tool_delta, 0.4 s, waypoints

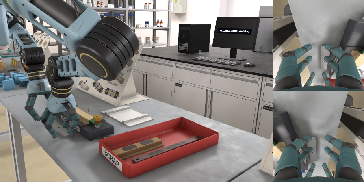R -248 346 781, -16 97 20, -79 0 -62, 33, tips 19 -24 131, 19 25 131, -19 24 131, -19 -24 131. L -341 345 900, 15 97 -20, 79 0 61, 33, tips 19 25 131, 19 -24 131, -19 -25 131, -19 24 131. Base. Camera 1232, 0 27 96, 100 0 0

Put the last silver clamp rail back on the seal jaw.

R504498511500500500499t500500500i500500500m500500500r500501500 L503500512500500500499t500500500i500500500m500500500r500500500 B500500500
